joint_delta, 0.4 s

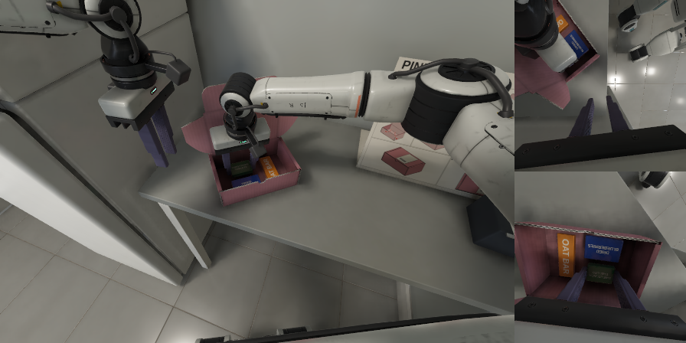R joints 88 9 -101 75 -98 72 -124, 547 1 29, 19 5 -98, -22 98 0, 61. L joints 119 28 -119 92 -66 79 -52, 484 158 161, -1 5 -100, -96 27 2, 30. Torso joints 307. Base. Head -6 50. Camera 147 -8 491, 63 -6 -77, -10 -100 0

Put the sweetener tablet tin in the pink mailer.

R490498495495493491499515 B500500500 E500500
